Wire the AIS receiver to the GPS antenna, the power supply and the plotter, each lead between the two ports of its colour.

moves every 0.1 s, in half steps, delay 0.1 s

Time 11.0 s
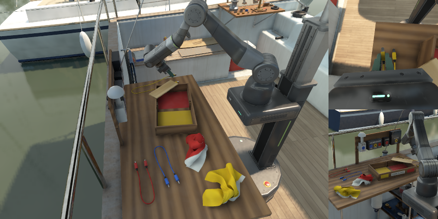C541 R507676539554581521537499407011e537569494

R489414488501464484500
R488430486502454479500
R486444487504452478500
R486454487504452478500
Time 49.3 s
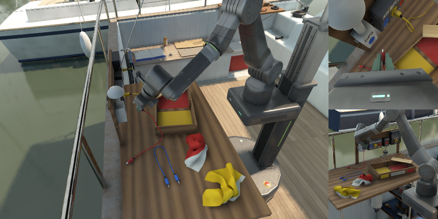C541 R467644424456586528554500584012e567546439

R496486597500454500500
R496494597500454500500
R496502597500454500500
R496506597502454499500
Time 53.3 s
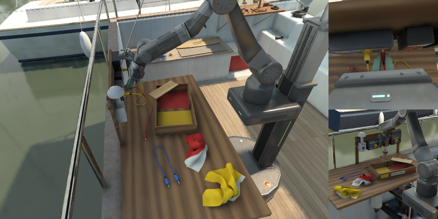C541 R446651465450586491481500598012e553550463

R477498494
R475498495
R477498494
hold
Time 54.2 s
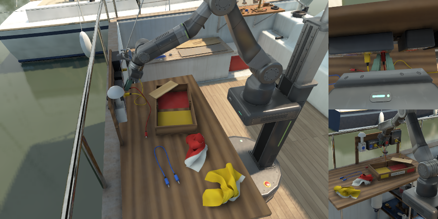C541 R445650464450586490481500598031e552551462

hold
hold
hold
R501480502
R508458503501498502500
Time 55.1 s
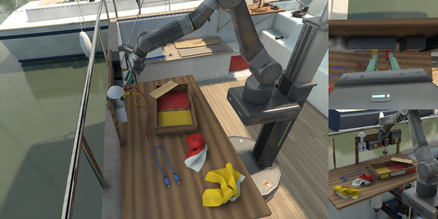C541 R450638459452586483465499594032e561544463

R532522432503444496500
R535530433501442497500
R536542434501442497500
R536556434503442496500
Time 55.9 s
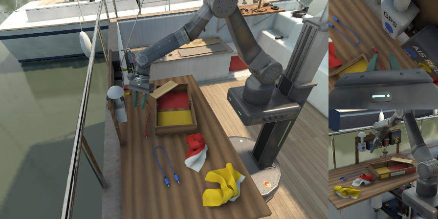C541 R465662430483589457406499535032e550554456

R524574459502462499500
R518566469502474499500
R511556481500486500500
R504546491
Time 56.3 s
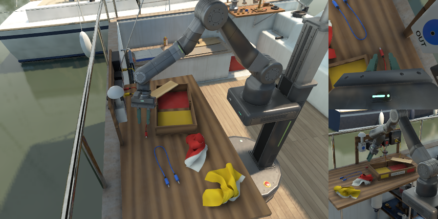C541 R468677423493589456401499515032e542562452

R503532496
R501520497
R502508499
hold
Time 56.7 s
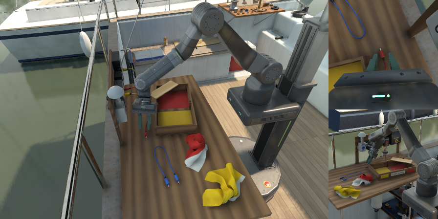C541 R468683422493589455401499514032e540565451

hold
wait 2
R503512496500496500500
R505524493500492500500
R504528491499492498500
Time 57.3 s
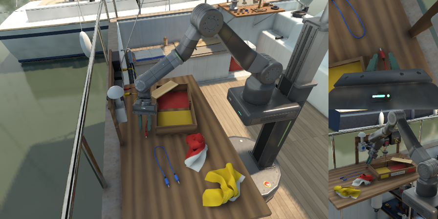C541 R469686421494589455401499512032e539567450

R504524494
R503520496500498500500
R502512499
R502506499
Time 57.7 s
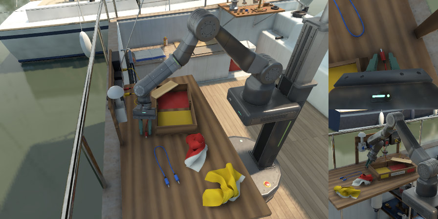C541 R469690420496589455400500509032e536570449

hold
hold
hold
hold
R501498502500500500468
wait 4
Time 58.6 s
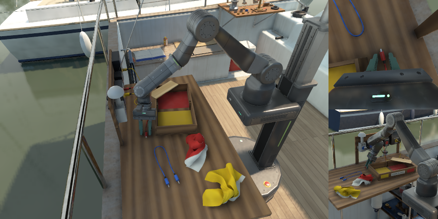C541 R469691420496589455400500509026e536570449

hold
hold
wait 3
R501478502
R500454504501500502500
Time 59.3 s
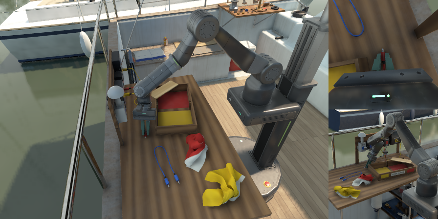C541 R469690420496589455400500509012e537569449

R501430511501502502500
R501416515501506502500
R498410530500514504500
R497412547501524506500
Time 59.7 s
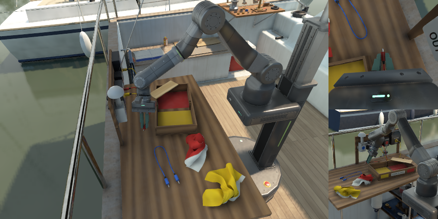C541 R468675423493589456401498513012e545559453

R494418564501534506500
R492424572502540508500
R489430580504544507500
R490434581505546509500
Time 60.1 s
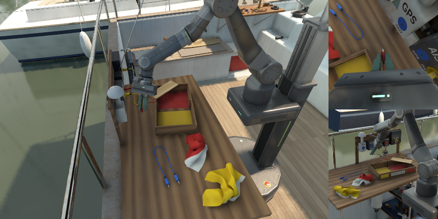C541 R467657437477589461408493539012e557548460

R490440586506550508500
R492448590506550508500
R491458592508550507500
R491466592508552507500
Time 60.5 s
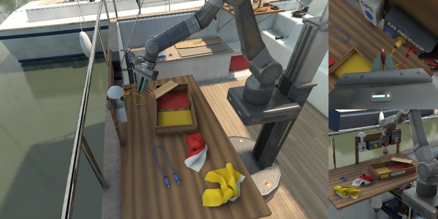C541 R464645457460588476429486569012e566541464

R494476593508552507500
R494484593510550506500
R487494590512550505500
R479504582511548503500
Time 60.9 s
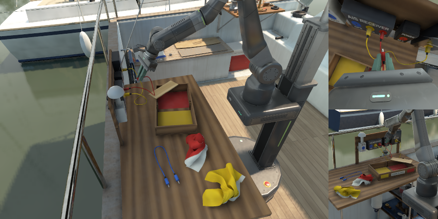C541 R462640477451587500461478589012e568540467

R467522558506534504500
R456536529504520503500
R459538508503510501500
R467528497
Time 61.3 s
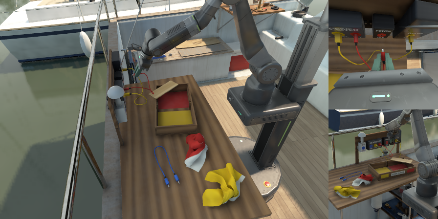C541 R454646487451586514482474595012e558546467

R479518495
R487512497
R495506498
hold
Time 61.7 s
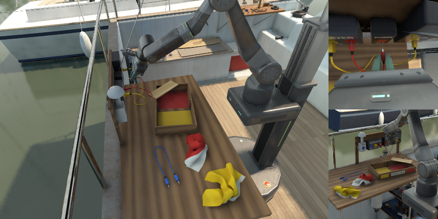C541 R449650487451586515483474595012e554549467

hold
hold
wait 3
R499498498
R495498498
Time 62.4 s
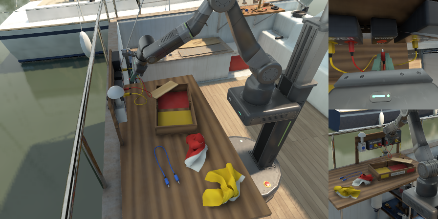C541 R449650487451586515483474595012e554549467

R492500497
R492500497
R492500497
R492498497
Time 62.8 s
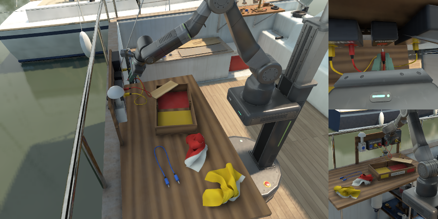C541 R447651486451586515483474595012e552550467

R491500496
R491500496
R490498498
R490496498
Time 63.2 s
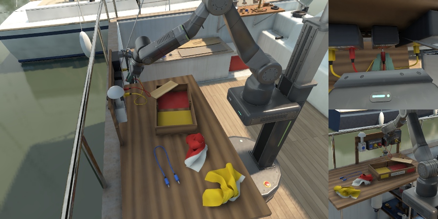C541 R444651486451586515483474595012e551552466

R492498497
R492498497
R487498497
R485498497
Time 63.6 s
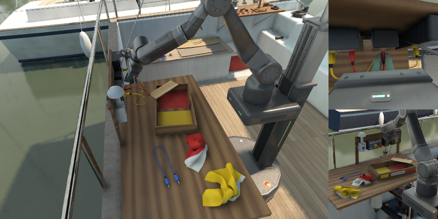C541 R443651485452586515482474595012e549553466

R482498496
R479498495499498503500
R477498494
R475498495
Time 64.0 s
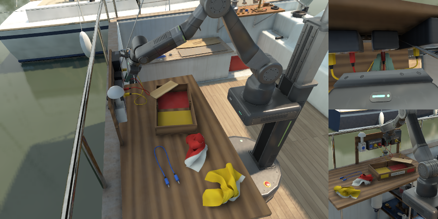C541 R442651485454587515482474595012e548554466

hold
R499500498501500502500
R499500498499500503500
hold
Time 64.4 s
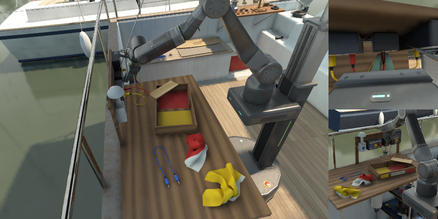C541 R442651485453587515482474595012e548554466

R496500497499498503500
hold
hold
R502498499500500500500
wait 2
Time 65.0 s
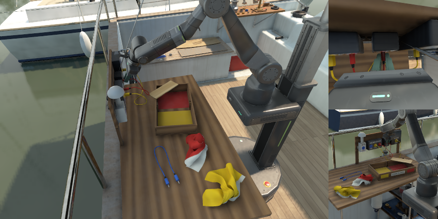C541 R442651485453587515482474595012e548554466

hold
R502500499500500500520
hold
hold
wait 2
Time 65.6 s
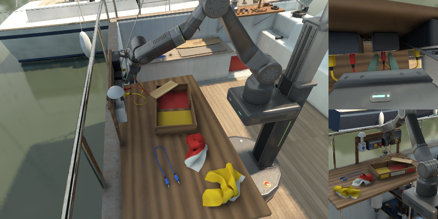C541 R441651485453587515482474595032e548554466

hold
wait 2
R506476495499500503500
R512454487501498502500
R523440470500494500500
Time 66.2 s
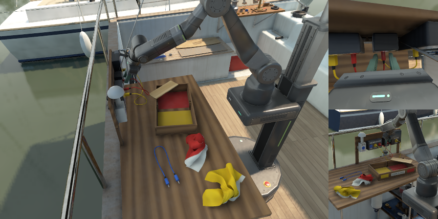C541 R442646484452587515482474595032e551552465

R534440451498488501500
R542460424496474500500
R546486402495462498500
R548504392495458498500
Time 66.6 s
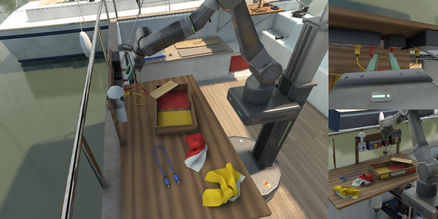C541 R451638468451587504465476590032e561544462

R550508391493456499500
R550510391492456497500
R550512391494456496500
R552514390494456496500
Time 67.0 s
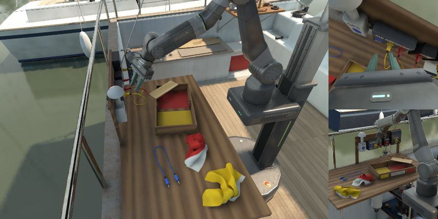C541 R461640444454587484437481575032e568541457

R553518392494456496500
R552522395494456496500
R552526395495458494500
R553532397495458494500
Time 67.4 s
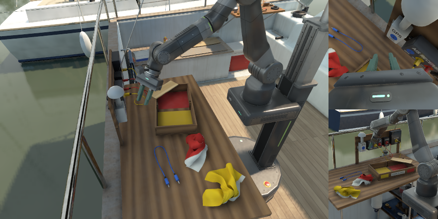C541 R472645421465588467415485551032e569541452

R551534398495458494500
R550536400495458494500
R551540402495458494500
R550546405496460493500
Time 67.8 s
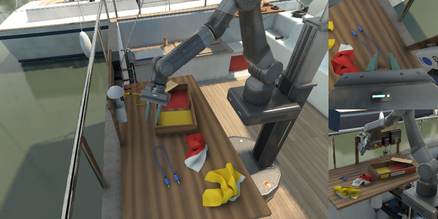C541 R483654399481588456403491523032e566545444

R551546406497460495500
R551546406497460495500
R550546409496460493500
R547546413498462492500
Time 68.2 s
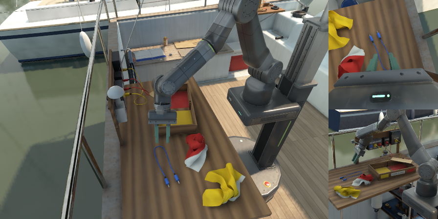C541 R494664378500587451400495492032e561552433

R544544419499464494500
R538546433498472496500
R529548451498480496500
R517544471499488498500
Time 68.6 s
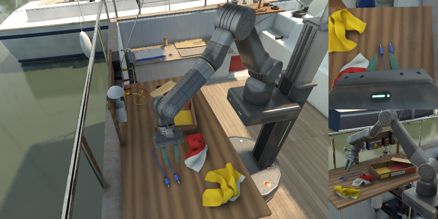C541 R502675362514587452404499471032e557562422

R509540486
R504532495
R502520499
R501508502
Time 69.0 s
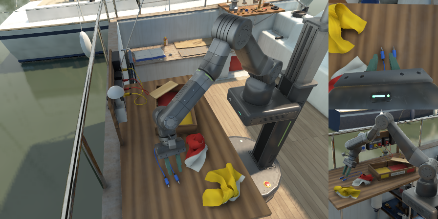C541 R503683360515587453405499469032e555566419

hold
hold
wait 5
R500498504
hold
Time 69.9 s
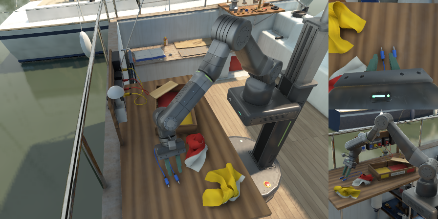C541 R503683360515587453405499469032e555566419

hold
hold
R504506500494496496500
R506516499487492493500
R504524500486492494500
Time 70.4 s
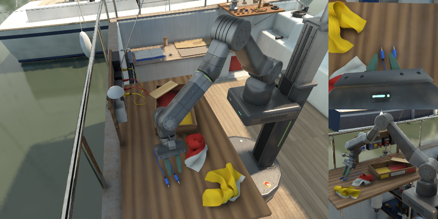C541 R503684360517585450406500467032e552568419

R504526500489494497500
R506522499
R504516498
R502506499
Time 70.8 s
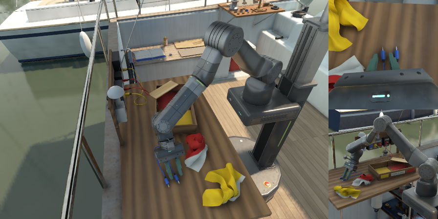C541 R504690360521581446407500464032e549572418

hold
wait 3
R503498501500500500468
hold
hold
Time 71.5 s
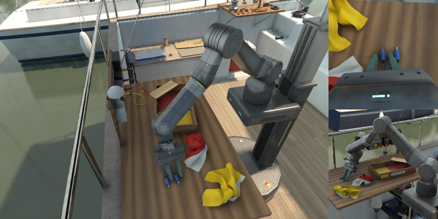C541 R504690359521581446407500464032e549572418

hold
hold
hold
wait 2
R499478507
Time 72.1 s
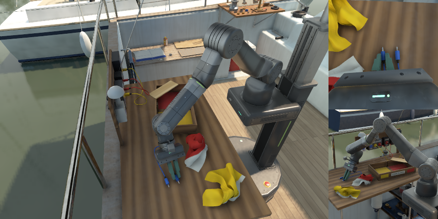C541 R504690359521581446407500464012e549572418

R498456514500502500500
R491442531501512497500
R481442550503524496500
R472452568504538495500
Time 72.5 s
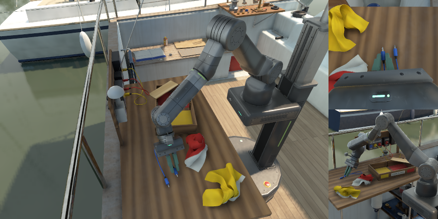C541 R502680365517582445404502473012e552564424

R469462579504546494500
R467466584501550493500
R468468586501552493500
R470468585503550492500
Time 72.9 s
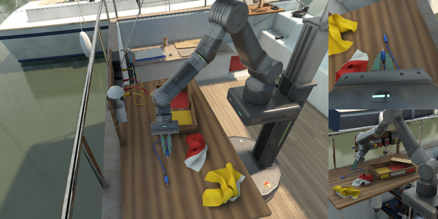C541 R494672383500582443401507510012e556555436

R469468583503550492500
R467468584501550493500
R468468586499550494500
R468468586498552492500
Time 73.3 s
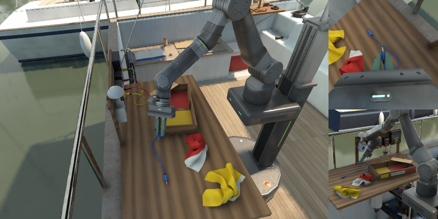C541 R487665402484583446412513546012e560548446

R468466586496552493500
R470466585497550495500
R470468585497550495500
R470468585497550495500
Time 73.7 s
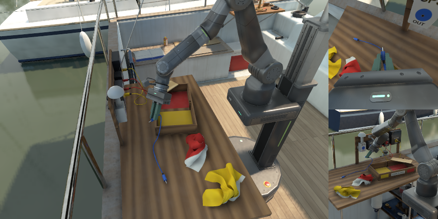C541 R480658420468583453437519576012e564543454

R468468586495552496500
R470468585494550496500
R467470580494546496500
R456478559496538497500
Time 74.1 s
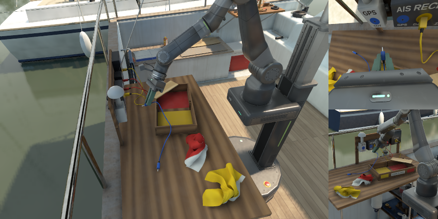C541 R472652439456582464470524592012e568541460

R447488536496526497500
R448498513497514499500
R457500500
R470500495
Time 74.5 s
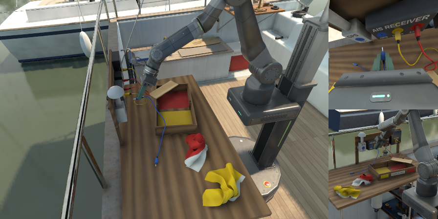C541 R461651443453582468482526595012e562544460

R482500496
R492500497
hold
hold
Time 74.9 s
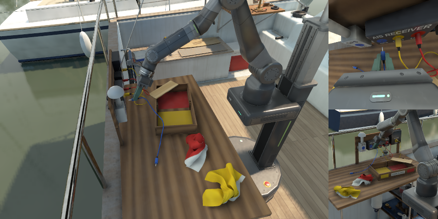C541 R458651443452582468482526595012e560545460

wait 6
R502498499
hold
hold
hold
R500500500
R495500498
R492498497501500502500
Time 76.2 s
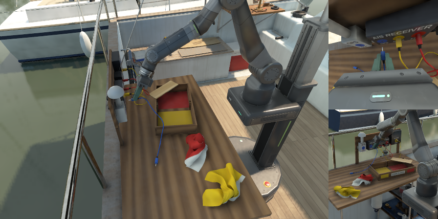C541 R457651442452582468482526595012e560546459

R490498498
R491498500
R491498500500502500500
R492498497
